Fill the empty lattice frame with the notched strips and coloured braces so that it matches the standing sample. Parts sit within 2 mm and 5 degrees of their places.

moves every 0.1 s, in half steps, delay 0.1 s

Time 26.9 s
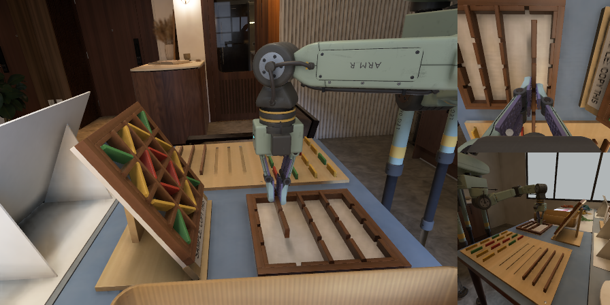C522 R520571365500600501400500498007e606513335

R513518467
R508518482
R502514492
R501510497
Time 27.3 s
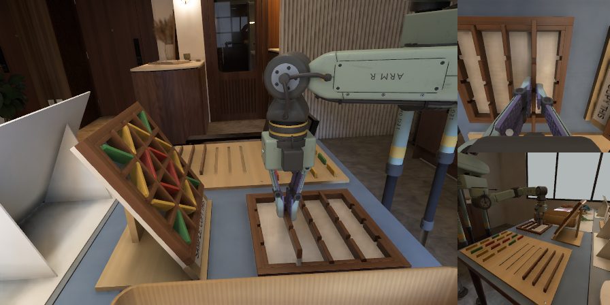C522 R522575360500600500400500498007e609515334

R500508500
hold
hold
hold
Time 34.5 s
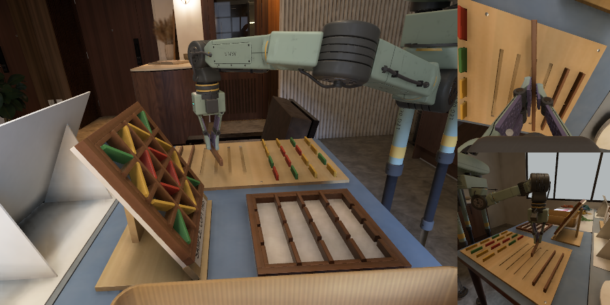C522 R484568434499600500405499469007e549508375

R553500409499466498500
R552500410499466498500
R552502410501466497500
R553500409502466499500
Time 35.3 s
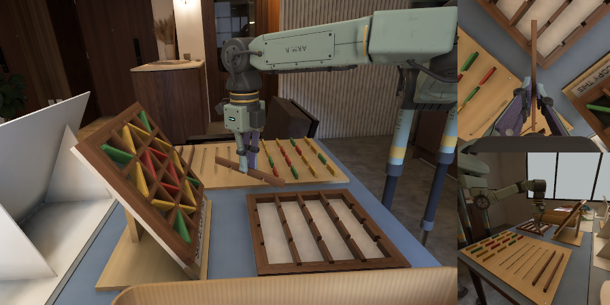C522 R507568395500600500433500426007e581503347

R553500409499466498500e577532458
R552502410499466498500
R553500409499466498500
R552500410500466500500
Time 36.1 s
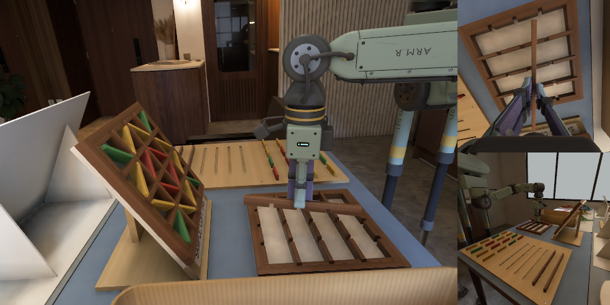C522 R529568357500600500478500403007e616506335

R529516451500468500500
R517518469500474500500
R511518482500482500500
R505514493500490500500
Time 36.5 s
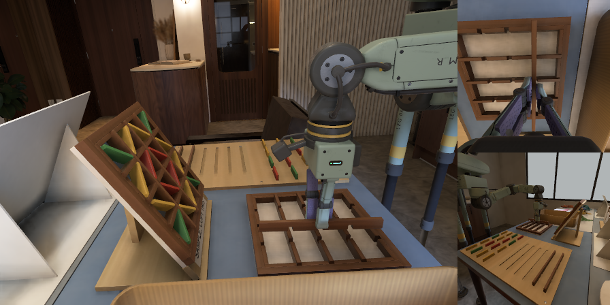C522 R535572348500600501499501400007e624507335

R501510497
R500506500
R498504501
hold
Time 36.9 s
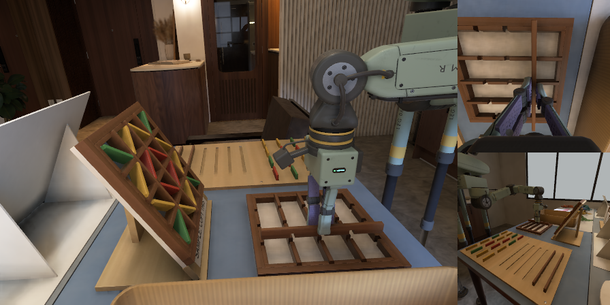C522 R535574347500600501502501400007e625508335

R500502500
hold
hold
R500502500
R500504500499502498500
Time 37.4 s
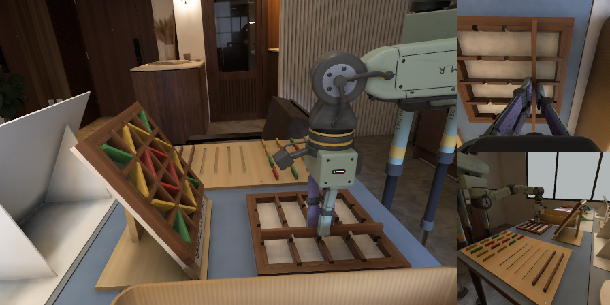C522 R535574347500600501502501400007e625508335

R500508500
R500510500
R501512502
R500512500
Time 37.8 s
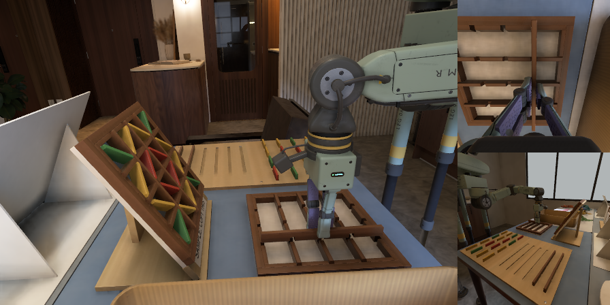C522 R535576347501600500501500400007e624509334

R500510500
R500508500
hold
hold
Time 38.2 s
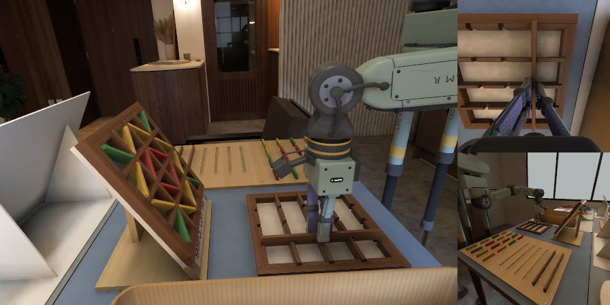C522 R535578347501600500501500400007e624510334

R500500500
hold
R500500500500500500514
hold
hold
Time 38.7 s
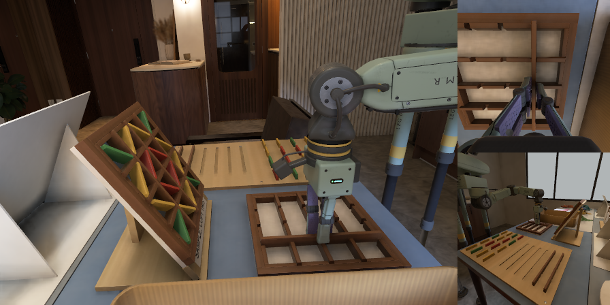C522 R535578347501600500501500400011e624510334

hold
hold
hold
R500486500
R499474503
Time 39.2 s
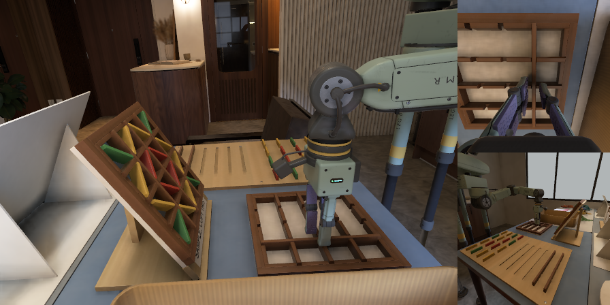C522 R535578347500600500501500400021e624510334

R495468515498510501500
R488472530500522500500
R478478557500532500500
R469486578500534500500
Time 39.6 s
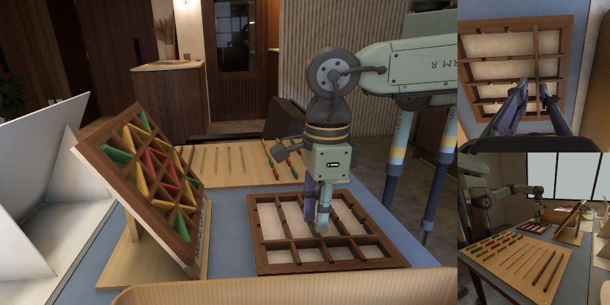C522 R534572350500600500494500400021e623507335

R464494593500534500500
R458498603500534500500
R456500607500534500500
R456500604502534499500
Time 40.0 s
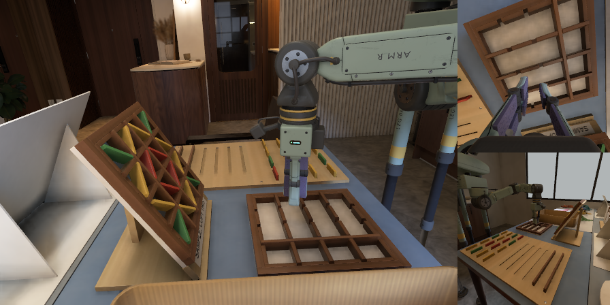C522 R526570369500600499468499405021e610506336

R455500602503534501500
R450500601501534502500
R444500599500534500500
R442500596500532500500
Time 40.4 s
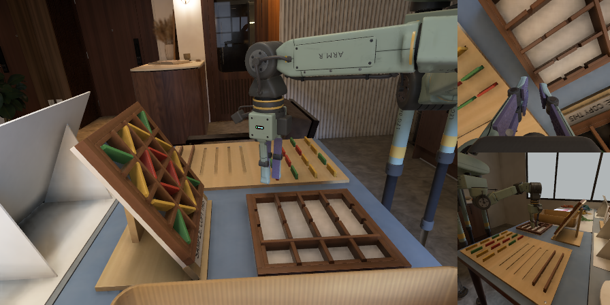C522 R516570392500600499445500416021e591506341

R440500592501532502500
R436500593501534502500
R431500589501534502500
R426500587501534502500
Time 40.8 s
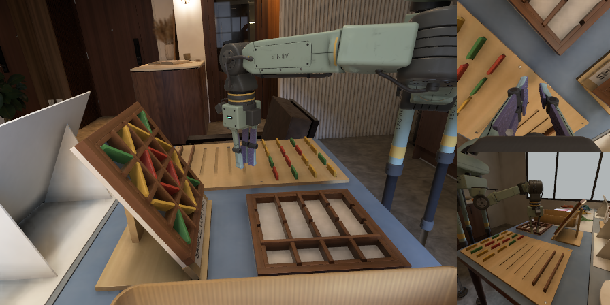C522 R503570412501600499426500432021e570507352

R423500582501534502500
R420500581501534502500
R418500578501534502500
R418502573501534502500
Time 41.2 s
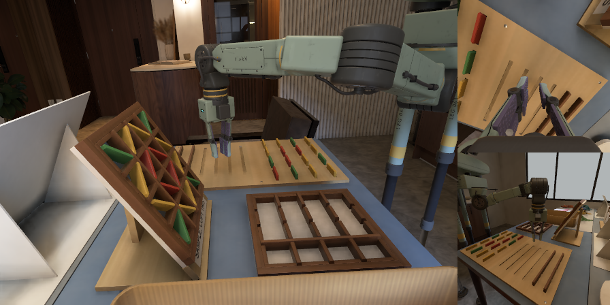C522 R487570431501600500412500453021e552510369

R424504568501534502500
R429508562499534503500
R442514548499532503500
R456518535499532503500
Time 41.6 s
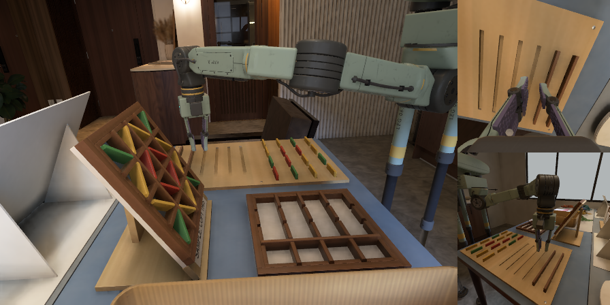C522 R471571446501600500403501477021e540514389

R472520519501526502500
R484520512501520502500
R493516504
R498510501
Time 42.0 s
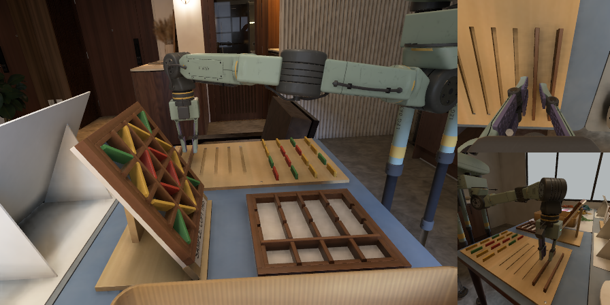C522 R464575452501600500400501497021e536518398

R499504498
hold
hold
hold
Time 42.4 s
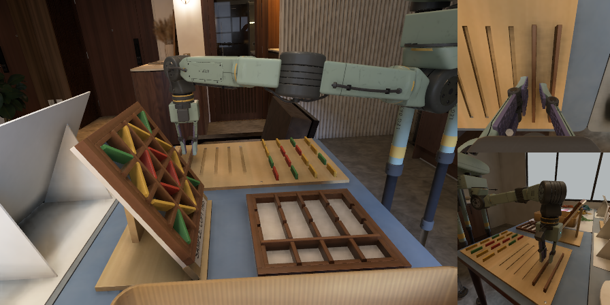C522 R464577452500600500400500498021e536518398

R499514498
R499526498
R500526500
R502518499501500502479
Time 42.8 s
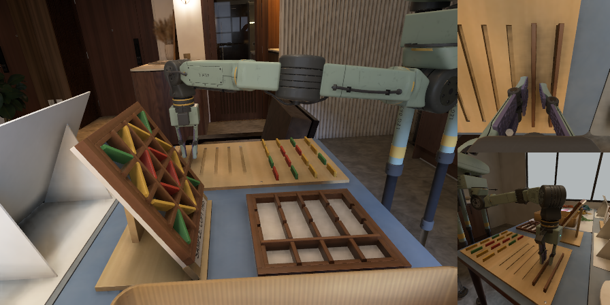C522 R463580452500600500400500498021e535520397

R502510499
R500504500
hold
hold
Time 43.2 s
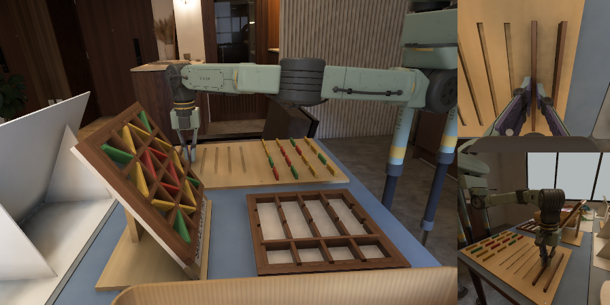C522 R464582452500600500400500498008e536521396

hold
R500476500
R502452499
R511440487500490500500
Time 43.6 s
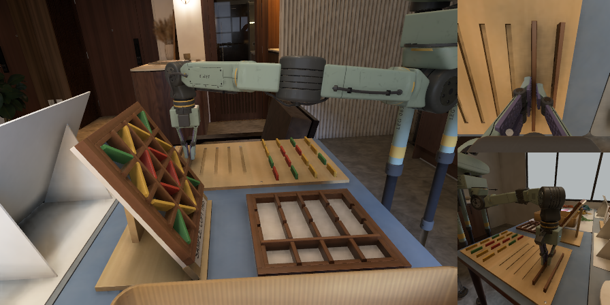C522 R463579452499600500400499498007e536520397

R521448472499476498500
R536460451499468498500
R551476436500466500500
R560490421502464499500
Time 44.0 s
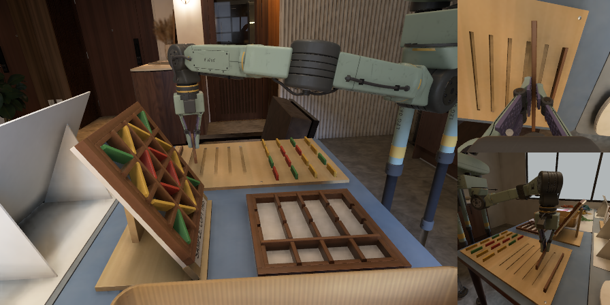C522 R469569444499600499402499480007e539513390

R567496412501462497500
R571500410501462497500
R569500411501462497500
R571500410501462497500
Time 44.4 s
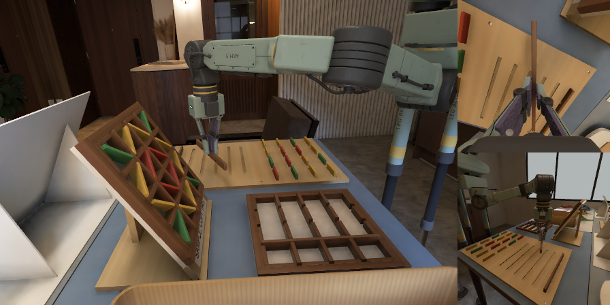C522 R486568423499600500413499451007e555509365

R571500410499462498500
R569502411499462498500
R568502410501462497500
R570500409501462497500
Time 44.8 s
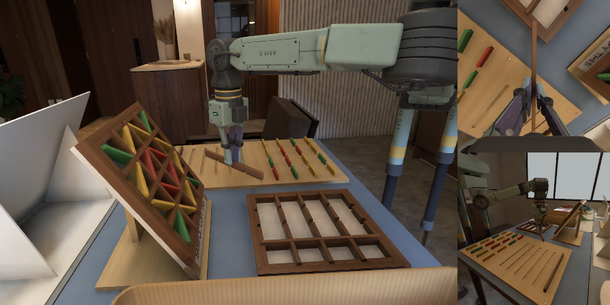C522 R501568404499600500430499428007e573506350

R571500410499462498500
R571500410499462498500e596500454
R569500411502464499500e595504461
R568502410502464499500
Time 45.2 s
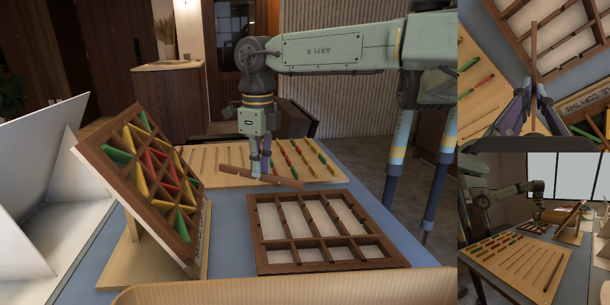C522 R514568387499600500450500414007e589505342

R569502411499462498500
R564504419499462498500
R558508425499462498500
R546512441499464498500
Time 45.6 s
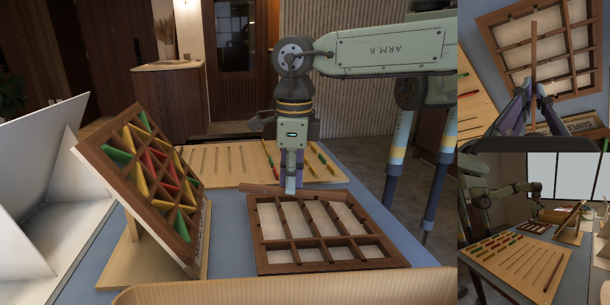C522 R528568369499600500476500403007e611505336

R534516455499464498500
R521518472500472500500
R513518483500480500500
R506514494
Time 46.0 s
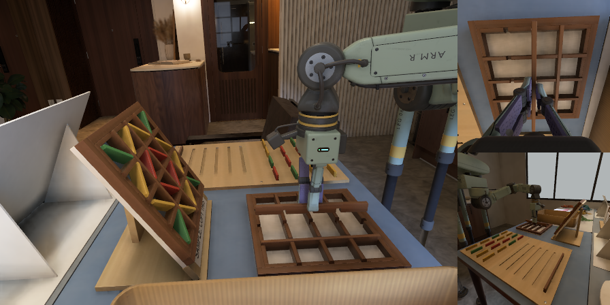C522 R535572360500600500499500400007e621505336

R502510499
R500508500
hold
R500502500
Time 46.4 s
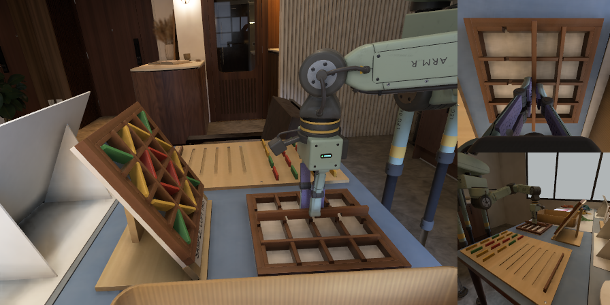C522 R535574360500600500501500400007e622506335

hold
hold
R498502501500498500500
R498504501
R500508500
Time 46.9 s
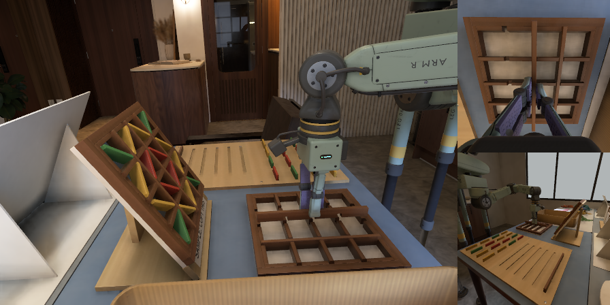C522 R535575360500600500502500400007e622506335

R500510500
R500512500
R500512500
R500510500
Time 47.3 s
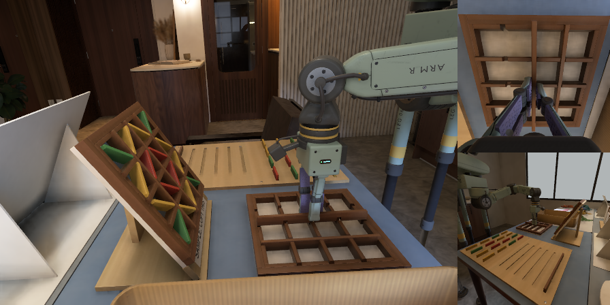C522 R535577360500600500502500400007e622507335

R500508500
R500508500
hold
hold
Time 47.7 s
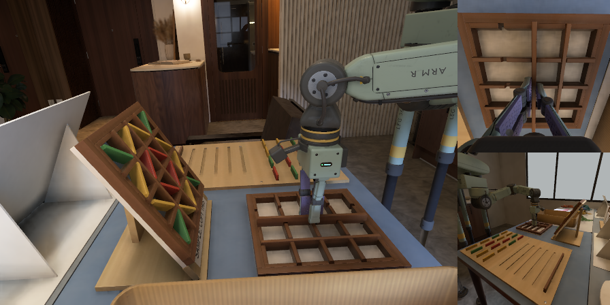C522 R535578360499600500502500400007e622508335

hold
R498502501501500497514
hold
R500502500
hold
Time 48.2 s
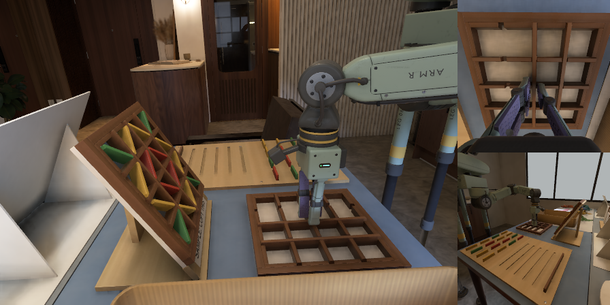C522 R535578360500600500502500400016e622508335

hold
hold
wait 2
R500486500
R498474501
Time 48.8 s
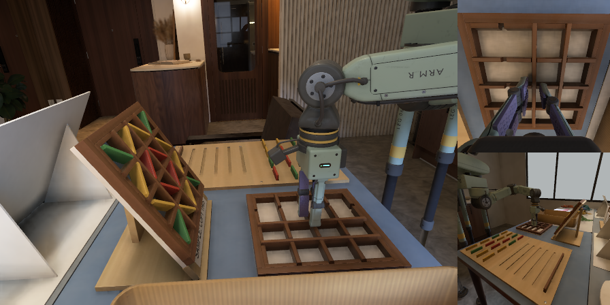C522 R535578360500600500502500400021e621508335

R491470512500510500500
R479472528500524500500
R465478551500530500500
R452486569500534500500
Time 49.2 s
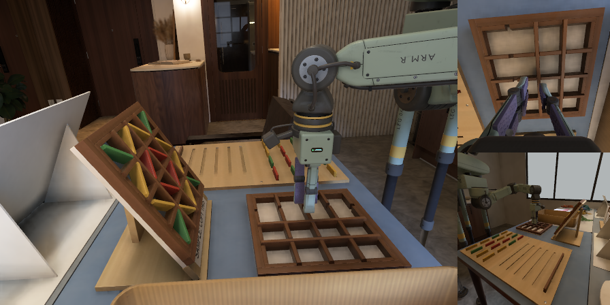C522 R532572364500600500491500400021e619505335

R443494582500534500500
R439498586500534500500
R437500587500534500500
R438500585498534501500
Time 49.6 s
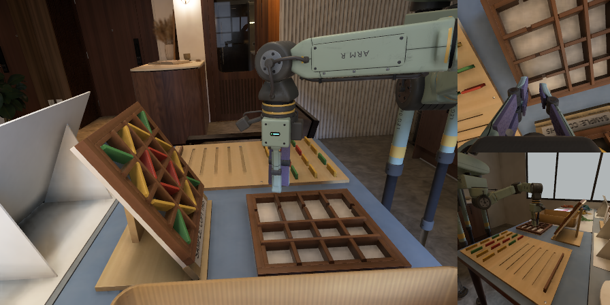C522 R520570382501600500466500406021e602505338

R435500587501534502500
R434500582501534502500
R433500583501534502500
R432500581501534502500
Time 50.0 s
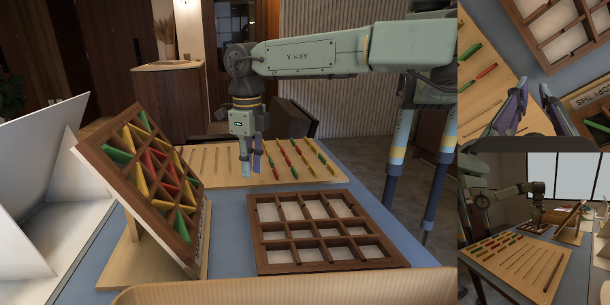C522 R506570400501600500443500418021e581506345

R429500581501534502500
R428500579500534500500
R428500574499534503500
R424500576499534503500
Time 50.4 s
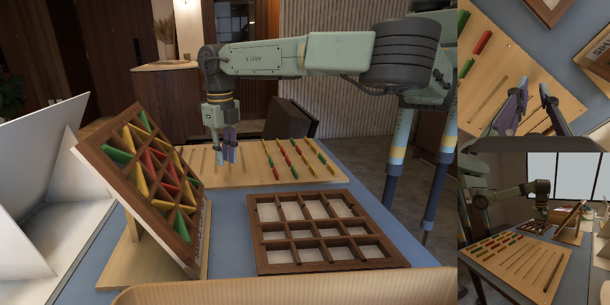C522 R490570417501600500424501435021e562508358

R424500572501532502500
R422500573501534502500
R423500570501534502500
R419500572499534503500
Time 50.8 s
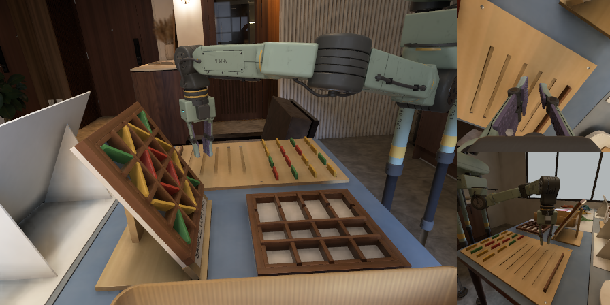C522 R472570435501600500409501459021e543513381

R423504566499534503500
R428508560499534503500
R442514548499534503500
R457518534501532502500
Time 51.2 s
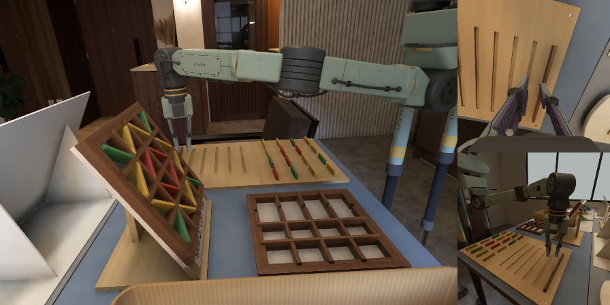C522 R458572447501600500402501480021e536516399

R472520519502526503500
R483522510500518504500
R492516502499510503500
R498510501
